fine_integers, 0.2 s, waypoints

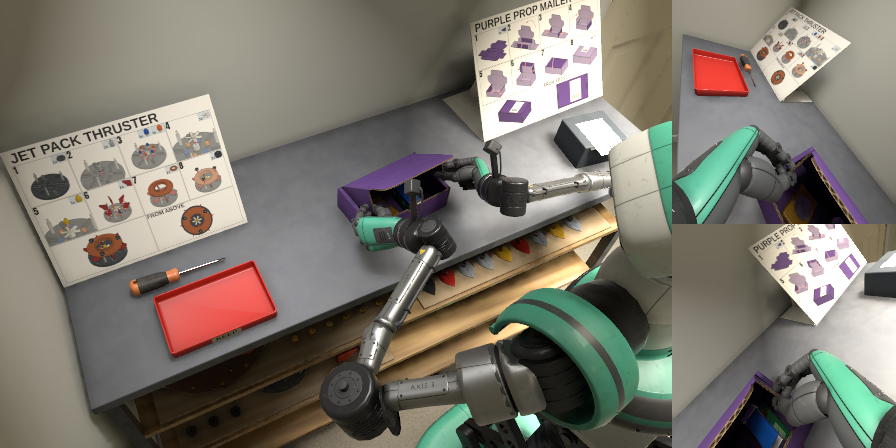R 525 -67 90, 75 42 -50, 36 -91 -22, 1, tips 17 37 124, 26 53 126, 7 53 124, -10 43 55, -22 42 51. L 537 135 90, 71 -48 -52, -43 -88 22, 0, tips 18 -36 124, 23 -51 125, 6 -50 123, -10 -43 56, -22 -42 51. Base. Camera -30 660 1035, 49 -37 -79, -60 -80 1
52459,-6670,8994,-24235,-3160,-13011,90,1693,3712,12391,2564,5255,12583,718,5349,12379,-1023,4321,5544,-2189,4177,5085,53656,13467,8961,23965,-4053,12480,0,1798,-3609,12428,2305,-5099,12550,628,-5038,12271,-1003,-4310,5587,-2199,-4178,5078,0,0,0

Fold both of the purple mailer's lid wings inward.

52424,-6523,8744,-24083,-3368,-12697,0,1733,3616,12396,2465,5299,12603,694,5355,12392,-1052,4273,5564,-2118,4083,5151,53727,13318,8970,23774,-4145,12377,10,2017,-6306,11231,2108,-4011,12056,550,-4248,11883,-1032,-4249,5612,-2145,-4135,5110,7,-19,1
